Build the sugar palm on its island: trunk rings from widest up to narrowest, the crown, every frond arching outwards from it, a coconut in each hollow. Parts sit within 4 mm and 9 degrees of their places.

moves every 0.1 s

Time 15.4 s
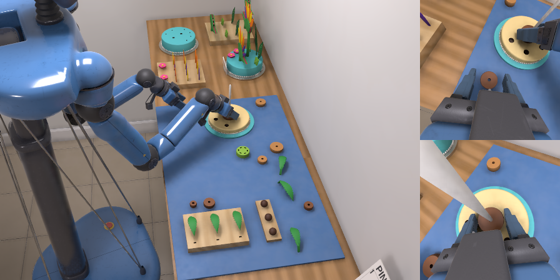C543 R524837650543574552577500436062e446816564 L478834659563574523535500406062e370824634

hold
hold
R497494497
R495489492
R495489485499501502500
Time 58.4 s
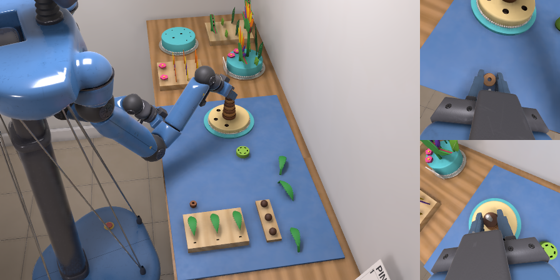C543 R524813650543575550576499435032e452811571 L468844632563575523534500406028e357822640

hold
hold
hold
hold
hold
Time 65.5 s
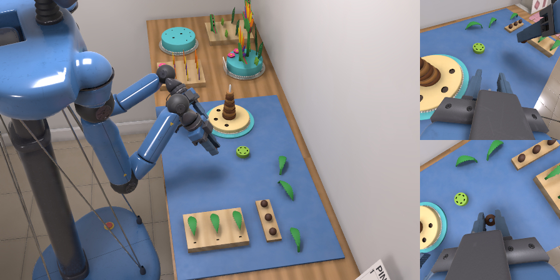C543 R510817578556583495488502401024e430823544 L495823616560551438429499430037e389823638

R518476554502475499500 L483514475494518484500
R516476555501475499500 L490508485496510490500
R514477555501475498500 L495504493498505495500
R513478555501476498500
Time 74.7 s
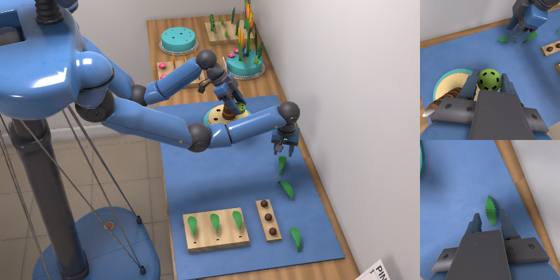C543 R572832586504598518598500481043e493784556 L532804621557580481468500405050e434803633

L490464547500478497500
L489471548500481497500
L489479547499484497500
L490490538499490498500
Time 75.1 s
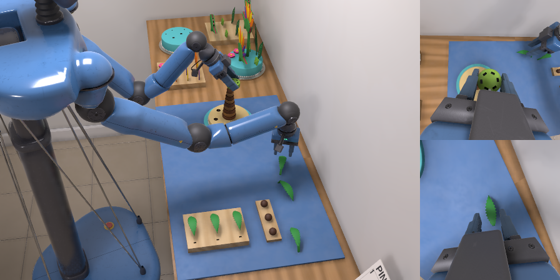C543 R571832586504598518598500481043e493784556 L528791641564577497496500400050e434802639

L493498526500496499500
L496501513
L499501505
hold
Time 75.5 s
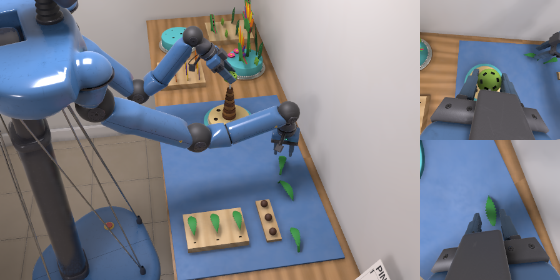C543 R571832586504598518598500481043e493784556 L526791649564577500500500400050e433803642

hold
hold
hold
R500503500 L499504499500497499500
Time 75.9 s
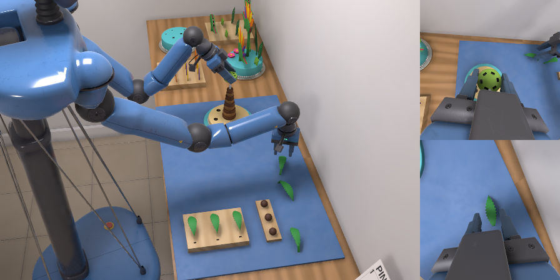C543 R572832586504598518598500481043e493785556 L526791649564576500500500400050e433803642

R500508500 L499508499501495499500
R500511500 L500510499501496499500
R500513500500501500500 L500512500500497500500
R500513500 L500511500
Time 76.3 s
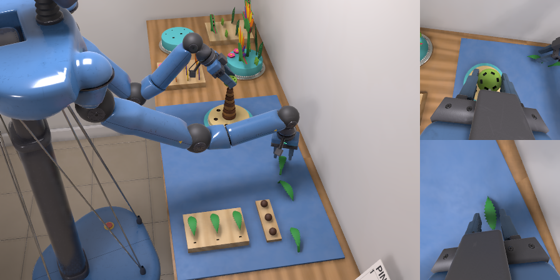C543 R572837586504598518598500480043e492785556 L526796648565576504506500400050e430806640

R500512501500500500496 L499508500
R500509501 L499507500
R500506500 L500507500
L500506500
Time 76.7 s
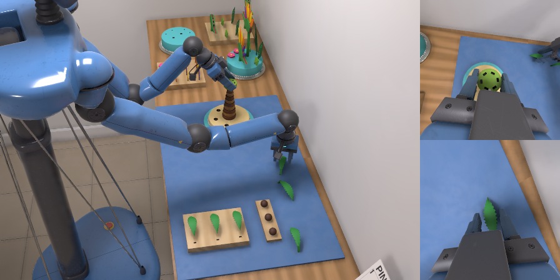C543 R572841587504598518598500480039e492785556 L526799648565576504506500400050e428807640

L499505500
R500500500500500500496 L499504500
L500503500500500500510
R499499500500500500496
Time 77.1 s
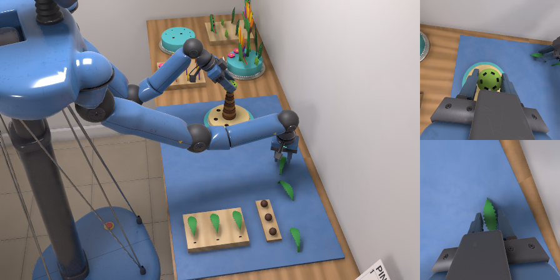C543 R572841587504598518598500480031e492785556 L526801648565576504506500400050e427808640

hold
R500500500500500500496
hold
hold
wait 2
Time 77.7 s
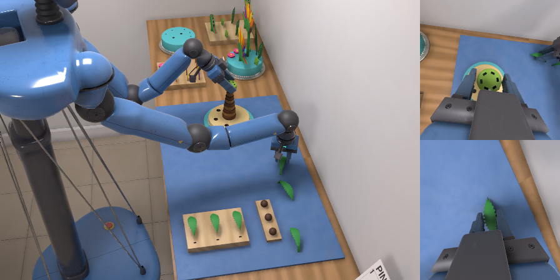C543 R572841587504598518598500480030e492785556 L526801648565576504506500400060e427808640

R500494500 L496495500
R500486501500501500500 L492489500
R499476506499504499500 L487483501498498499500
R499467512499509499500 L481480504495496498500
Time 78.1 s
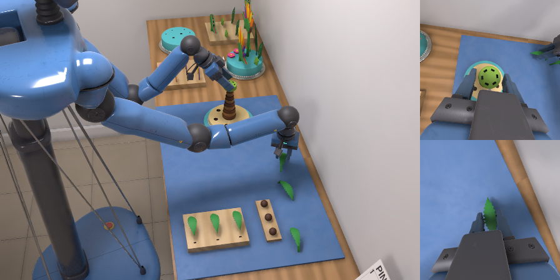C543 R572835587505598518597499478030e492785556 L523797648565576504507499400060e427808640

R497460522498516497500 L473481515489492496500
R496457531498522495500 L467485527483488495500
R493459537499527494500 L466494536478485494500
R491460539500530493500 L468503541475484493500
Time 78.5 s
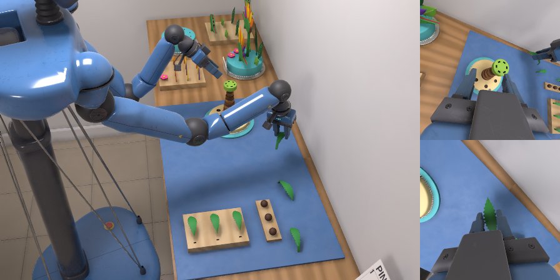C543 R570818600516598512585492448030e490784564 L509791659570571498523475406060e420812647

R488462539501531492500 L470507543474484494500
R486463538502532492500 L471507543475486495500
R483465538504533490500 L472506539479488496500
R480466538506533489500 L475505534484491497500
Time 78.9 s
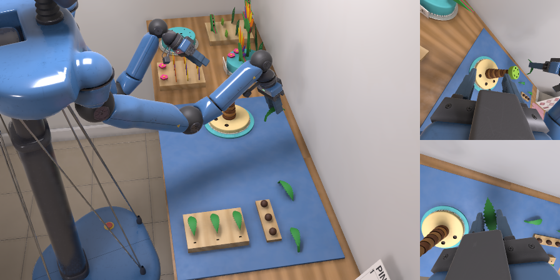C543 R564801617533594503550485414030e485783577 L496794677577562489538441429060e406817654

R477467538507531489500 L481503525491495498500
R475467537508529489500 L488500515497498499500
R471470535508527489500 L495500506
R468474533508525489500 L499500501
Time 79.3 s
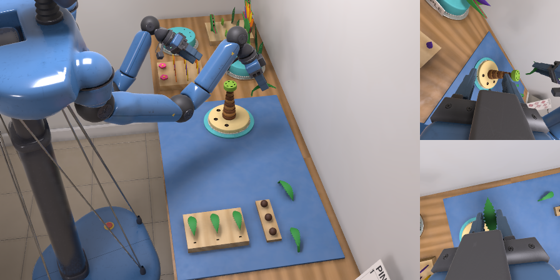C543 R554789631547588496510490401030e476781590 L491795685579560488540434436060e402818657

R466481531508520490500
R467488527506515492500
R475500517503508496500
R485508509501503499500
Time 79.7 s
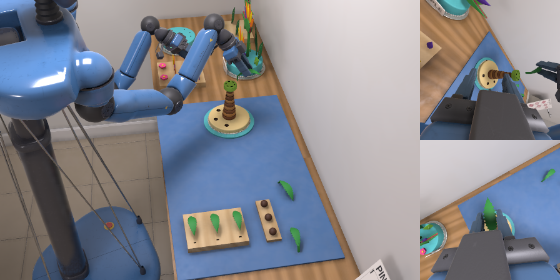C543 R539782645557582491482501402030e467781598 L490795685579560488540435436060e402818657

R494509503
R499505500
hold
hold
